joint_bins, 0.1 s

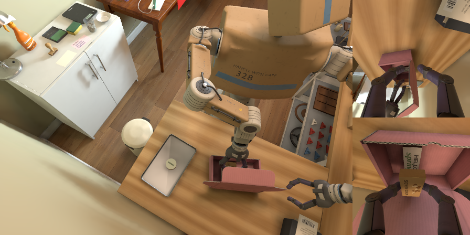R joints 100 -1 -106 89 -71 -22 83, 482 -35 866, 50 6 -87, -12 99 -1, 39, tips 0 -28 146, 0 28 146. L joints 108 24 -119 61 -52 42 -41, 531 193 919, 4 -47 -88, 100 -1 5, 27, tips 0 22 146, 0 -22 146. Torso joints 444. Base. Camera 671 -244 1723, -42 -10 -90, -21 98 -1

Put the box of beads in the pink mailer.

122 126 122 123 136 125 125 50 128 128 128 128 128 128 128 128 128 128 128 128 128 56 128 128 128 128 128 128 128 128 128 128
